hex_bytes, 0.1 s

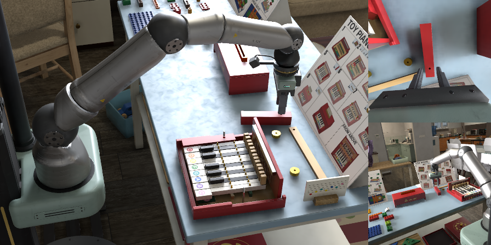R 272 996 1313, 0 100 0, 2 0 100, 35. Base. Camera 1059, -1 63 78, 100 1 0

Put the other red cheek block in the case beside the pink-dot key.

800800800800800800A3F800800800
